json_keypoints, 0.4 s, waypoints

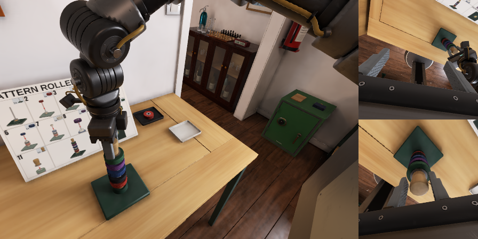R 519 -64 216, 0 0 -100, 71 -70 0, 42. L 571 158 513, 0 0 -100, 0 -100 0, 110. Camera 205 89 582, 45 -64 -62, -76 -64 11
{"right": {"points": [518.6, -63.9, 336.3, 496.6, -42.4, 216.2, 540.8, -86.3, 216.5]}, "left": {"points": [570.9, 158.2, 633.0, 570.8, 93.1, 513.0, 570.7, 223.1, 513.0]}}

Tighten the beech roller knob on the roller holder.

{"right": {"points": [518.6, -63.7, 336.2, 487.5, -67.2, 216.3, 549.4, -61.1, 216.1]}, "left": {"points": [570.8, 158.4, 632.5, 570.7, 93.4, 512.5, 570.5, 223.4, 512.5]}}
